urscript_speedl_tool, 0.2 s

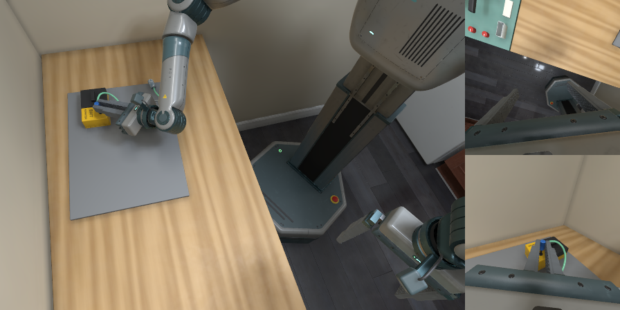R -326 784 569, -89 30 35, 37 0 93, 13. L 335 572 86, 0 100 0, -70 0 71, 128. Base. Camera 1739, 10 88 47, 99 -11 0

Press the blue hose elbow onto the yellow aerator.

speedl(in_tool([-0.041, 0.002, 0.012, -0.01, 0.05, -0.01]), a=5) # right
rq_move(255) # right
speedl(in_tool([0.000, 0.000, 0.000, 0.00, 0.00, 0.00]), a=5) # left
rq_move(0) # left
set_base([0.000, 0.000, 0.00])
